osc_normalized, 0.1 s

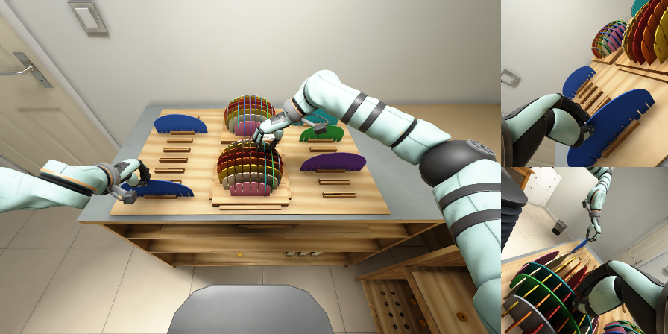R 517 -44 984, -3 13 -99, -10 99 13, 10, tips 12 28 104, 17 50 104, 3 51 105. L 417 293 951, 12 0 -99, -99 0 -12, 0, tips 15 -37 101, 19 -46 103, 5 -46 102. Base. Head 0 45. Camera 135 1 1370, 62 0 -78, 0 -100 0

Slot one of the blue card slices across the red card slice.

[0.001, -0.004, 0.062, -0.001, 0.001, -0.007, 0.76, 0.000, 0.000, 0.000, 0.000, 0.000, 0.000, 0.000, 0.000, 0.000, 0.001, 0.003, 0.061, 0.000, 0.000, 0.000, 1.00, 0.000, 0.000, 0.000, 0.000, 0.000, 0.000, 0.000, 0.000, 0.000, 0.000, 0.000, 0.000, 0.000, 0.000]
